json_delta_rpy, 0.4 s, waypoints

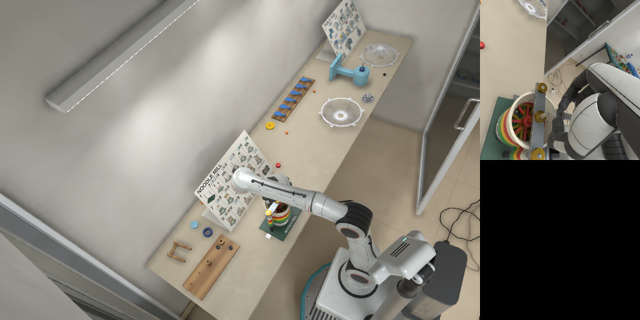R 470 -81 229, -14 7 -99, -46 -89 1, 8, tips 25 45 155, 25 85 156, 9 64 89, -15 61 79, -31 59 72. Base. Camera 74 533 1527, 41 -44 -80, -85 -50 -16

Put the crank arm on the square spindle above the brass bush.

{"arm": {"position": {"x": 3.1, "y": -0.2, "z": -1.9}, "rotation": {"roll": 0.9, "pitch": 1.0, "yaw": -0.5}, "grip": 0.00, "thumb": {"thumb_x": 1.0, "thumb_y": 7.3, "thumb_z": -2.5}, "index": {"index_x": 1.3, "index_y": -6.7, "index_z": -2.5}, "middle": {"middle_x": 0.0, "middle_y": 0.3, "middle_z": 0.8}, "ring": {"ring_x": -0.4, "ring_y": 0.5, "ring_z": -0.5}, "little": {"little_x": 1.0, "little_y": -0.7, "little_z": 0.0}}, "base": {"forward": 0.0, "left": 0.1, "turn_left": 0.0}}
